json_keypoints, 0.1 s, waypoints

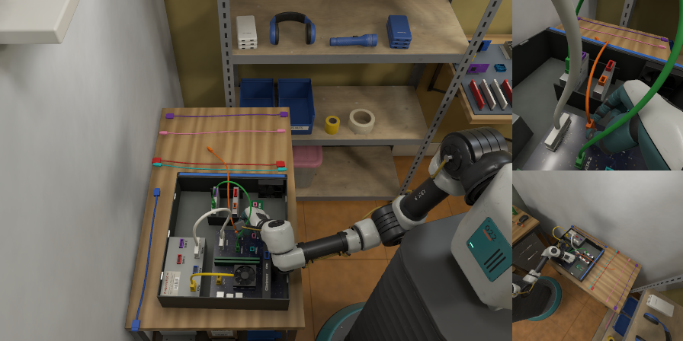R 455 -406 53, 47 -14 -87, -25 -97 2, 3, tips 15 33 125, 16 59 126, 7 44 66, -10 42 58, -22 40 53. Base. Camera 579 215 1215, -16 -57 -81, -96 28 0
{"arm": {"points": [398.6, -389.4, 158.2, 457.5, -394.6, 53.2, 451.8, -416.9, 53.6], "thumb": [15.2, 33.3, 124.5], "index": [16.1, 58.7, 125.9], "middle": [6.8, 43.8, 65.7], "ring": [-9.7, 41.6, 58.4], "little": [-21.7, 40.4, 53.0]}, "base": [0.0, 0.0, 0.000]}

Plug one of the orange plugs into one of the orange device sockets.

{"arm": {"points": [397.8, -389.5, 152.6, 456.4, -395.9, 47.6, 451.2, -415.9, 47.9], "thumb": [15.2, 39.3, 122.5], "index": [17.1, 51.4, 123.6], "middle": [6.8, 43.8, 67.1], "ring": [-9.7, 41.8, 58.9], "little": [-20.7, 40.7, 54.2]}, "base": [0.2, 0.3, -0.001]}
